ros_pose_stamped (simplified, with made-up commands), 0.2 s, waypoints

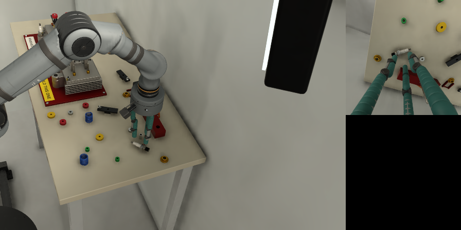R 599 -114 902, 1 0 -100, -90 44 -1, 37. Base. Camera 224 -830 1808, 40 59 -70, 89 -42 15
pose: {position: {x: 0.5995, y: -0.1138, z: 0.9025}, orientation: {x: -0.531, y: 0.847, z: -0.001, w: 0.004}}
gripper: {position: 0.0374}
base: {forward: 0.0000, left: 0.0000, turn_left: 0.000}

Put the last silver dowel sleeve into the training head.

pose: {position: {x: 0.6054, y: -0.0922, z: 0.8995}, orientation: {x: -0.503, y: 0.864, z: -0.001, w: 0.004}}
gripper: {position: 0.0274}
base: {forward: 0.0000, left: -0.0001, turn_left: 0.000}
